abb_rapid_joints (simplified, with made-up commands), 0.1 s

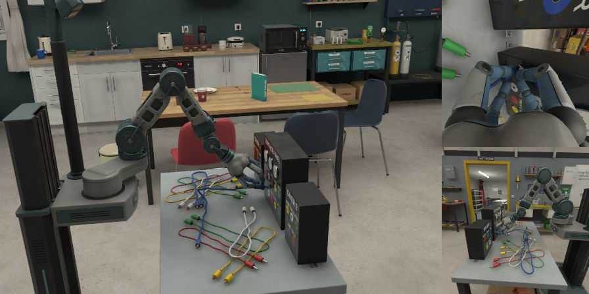R joints -49 48 33 126 3 -27 49, 670 121 90, 74 -3 -67, 44 -72 53, 20, tips 0 -24 157, 15 0 154, 0 15 155, -26 0 158. Torso joints 589. Base. Camera 349 -1524 862, 9 93 -35, 99 -11 -3
MoveAbsJ [-49.3,48.0,33.1,126.3,3.2,-27.3,48.8], v10, fine, tool0;
g_MoveTo 19.8;
Set_thumb [0.0,-23.8,156.9];
Set_index [15.0,0.0,154.4];
Set_middle [0.0,15.0,154.5];
Set_ring [-25.8,0.0,157.8];
Set_torso [588.9];
Set_base [0.0,0.0,0.0];

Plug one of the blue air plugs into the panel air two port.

MoveAbsJ [-48.6,49.5,31.0,132.6,-0.4,-33.0,44.6], v300, fine, tool0;
g_MoveTo 19.7;
Set_thumb [0.0,-20.3,157.8];
Set_index [16.6,0.0,157.5];
Set_middle [0.0,16.5,157.6];
Set_ring [-24.8,0.0,157.5];
